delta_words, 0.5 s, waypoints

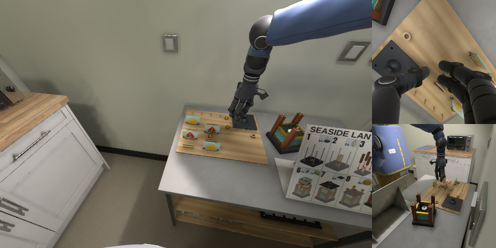R 258 445 546, 0 100 -1, -82 0 -57, 15, tips 0 -19 176, 15 18 178, -15 18 178. Base. Camera 611, 0 68 74, 100 0 0

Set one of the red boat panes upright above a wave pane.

R left 107 down 53 away 28 ccw 42 open 1t500500500i500500500m500500500 B500500500
